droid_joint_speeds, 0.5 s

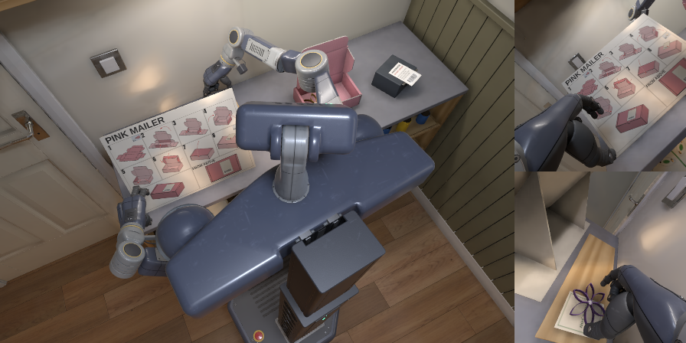R joints 14 85 -101 26 135 -71 -72, 648 -101 928, -9 2 -100, 23 97 0, 50, tips 15 3 125, 15 92 126, 6 44 74, -10 40 66, -21 39 60. L joints 86 -4 -23 134 63 -103 -51, 340 291 986, 41 -14 -90, -85 29 -44, 65, tips 15 -7 124, 24 -87 125, 6 -86 125, -10 -40 66, -22 -39 60. Torso joints 592. Base. Camera -202 181 1961, 43 -21 -88, -51 -86 -4

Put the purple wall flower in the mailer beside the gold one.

[0.12, -0.08, -0.06, 0.36, -0.16, 0.51, 0.23, 0.47, 0.000, 0.000, 0.000, 0.000, 0.000, 0.000, 0.000, 0.000, 0.000, 0.000, 0.000, 0.000, 0.000, 0.000, 0.000, 0.00, 0.00, 0.00, 0.00, 0.00, 0.00, 0.00, 0.33, 0.000, 0.000, 0.000, 0.000, 0.000, 0.000, 0.000, 0.000, 0.000, 0.000, 0.000, 0.000, 0.000, 0.000, 0.000, 0.000, 0.000, 0.000, 0.000]
